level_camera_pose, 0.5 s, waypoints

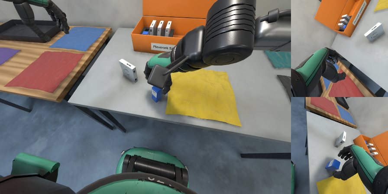R 26 267 208, 0 100 0, -62 1 79, 54, tips 15 13 124, 21 81 125, 4 81 125, -13 81 121, -28 83 109. L -308 150 350, -20 97 15, -60 0 -80, 45, tips 14 -16 124, 21 -77 125, 4 -77 125, -12 -77 122, -28 -79 109. Base. Head 12 44. Camera 360, -5 86 51, 100 6 0
R506567302500600500438501579054t500500500i500500500m500500500r500500500l500500500 L423538338480597515440500420045t500500500i500500500m500500500r500500500l500500500 B500500500 E500500

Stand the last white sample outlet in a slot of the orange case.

R507573302501600499438501579053l501500500 L423538338480597515440500420046m500501500r500501500 B501500500
